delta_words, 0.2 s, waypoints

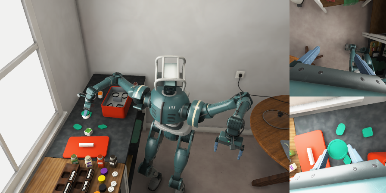R -485 1163 1432, -36 93 1, 2 0 100, 60. L 415 983 846, 0 100 0, -89 0 46, 110. Base. Camera 1351, -1 58 81, 100 2 0

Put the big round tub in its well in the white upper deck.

R right 0 close 10 L right 0 B500500489
